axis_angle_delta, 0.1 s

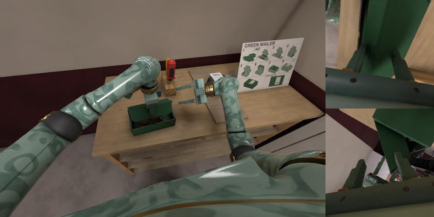R 474 -202 155, 31 87 -37, -76 -1 -65, 58. L 448 -51 148, 5 2 -100, 100 1 5, 50. Base. Head -15 53. Camera 116 -20 573, 58 -15 -80, -26 -97 0

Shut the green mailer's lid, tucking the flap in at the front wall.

right position: 0.0 -2.1 1.2; rotation: -0.41 0.69 0.60 0.1
left position: -1.0 0.1 -1.9; rotation: 0.01 -1.00 -0.05 9.3; gripper: 4.5
head: 0.1 0.0
